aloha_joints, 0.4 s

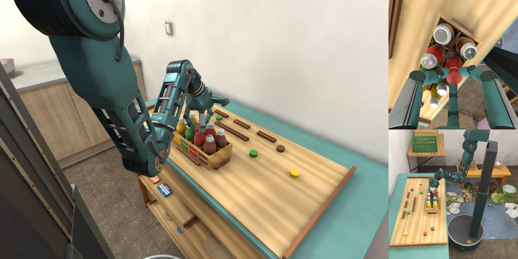R joints -44 5 125 -17 -93 -159, 354 232 145, 0 0 -100, -96 -29 0, 23, tips 0 -18 150, 18 10 150, -18 11 150. Torso joints 837. Base. Camera 102 -350 577, 30 77 -57, 92 -39 -4
[-0.769, 0.087, 2.185, -0.290, -1.624, -2.777, 0.16, 0.000, -0.018, 0.150, 0.018, 0.010, 0.150, -0.018, 0.011, 0.150, 0.837, 0.000, 0.000, 0.000]

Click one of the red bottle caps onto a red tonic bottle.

[-0.769, 0.077, 2.164, -0.290, -1.595, -2.768, 0.06, 0.000, -0.004, 0.145, 0.000, -0.001, 0.141, 0.000, 0.000, 0.141, 0.837, 0.000, 0.000, 0.000]
